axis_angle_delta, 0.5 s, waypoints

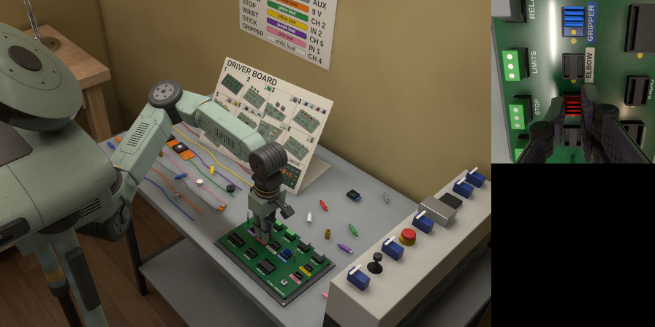R 563 -219 48, 0 0 -100, -100 1 0, 14. Base. Camera -54 -832 995, 51 58 -63, 74 -67 0

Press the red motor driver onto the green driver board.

position: 0.0 0.0 0.2; rotation: -0.86 -0.50 0.07 0.1; gripper: 2.9
base: 0.0 0.0 0.0
